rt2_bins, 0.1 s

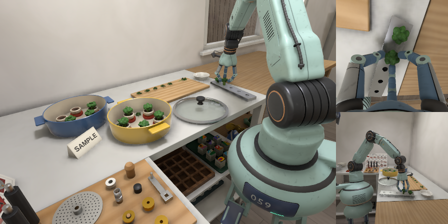R -492 -339 54, -15 -11 -98, -77 63 5, 34, tips 0 -26 147, 20 12 146, -21 13 146. Base. Camera 481 -28 395, -71 -52 -48, -57 82 -4

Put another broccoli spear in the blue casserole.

0 137 123 140 128 128 132 221 128 128 128 128 128 128 128 128 128 128 128 128
